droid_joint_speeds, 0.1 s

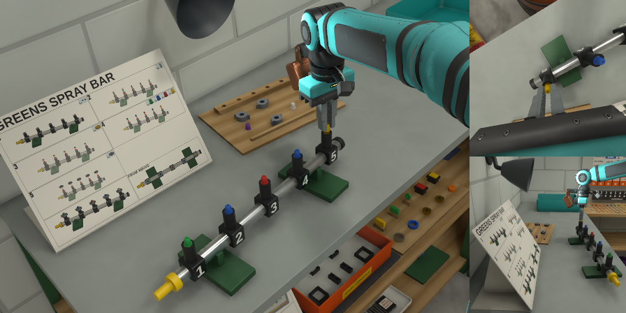R joints 13 -2 107 0 75 -13, 612 -126 134, 0 -1 -100, 0 100 -1, 11. Base. Camera -133 446 782, 72 -33 -61, -49 -87 -10

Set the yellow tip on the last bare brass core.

[0.00, 0.00, 0.02, 0.00, -0.02, 0.00, 0.92, 0.000, 0.000, 0.00]
